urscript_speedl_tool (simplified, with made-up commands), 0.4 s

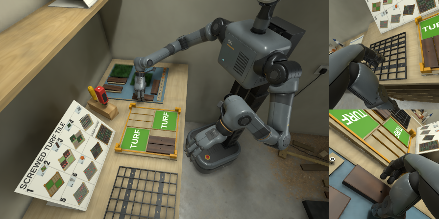R -152 830 811, 0 100 0, -12 0 -99, 55, tips 17 11 123, 27 82 125, 6 83 124, -13 40 67. L 149 633 317, 0 100 0, 93 0 38, 96, tips 17 13 122, 29 -106 123, 6 -107 125, -18 -107 121. Base. Camera 1726, 0 77 63, 100 0 0

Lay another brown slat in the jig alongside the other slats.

right: speedl(in_tool([0.000, -0.001, 0.011, 0.00, 0.00, 0.00]), a=5)
right: rq_move(113)
right: set_thumb([0.000, 0.006, 0.000])
right: set_index([-0.001, -0.007, 0.000])
right: set_middle([0.000, -0.008, 0.000])
right: set_ring([0.000, 0.000, 0.000])
left: speedl(in_tool([0.000, 0.000, 0.000, 0.00, 0.00, 0.00]), a=5)
left: rq_move(0)
left: set_thumb([0.000, 0.000, 0.000])
left: set_index([0.000, 0.000, 0.000])
left: set_middle([0.000, 0.000, 0.000])
left: set_ring([0.000, 0.000, 0.000])
set_base([0.000, 0.000, 0.000])
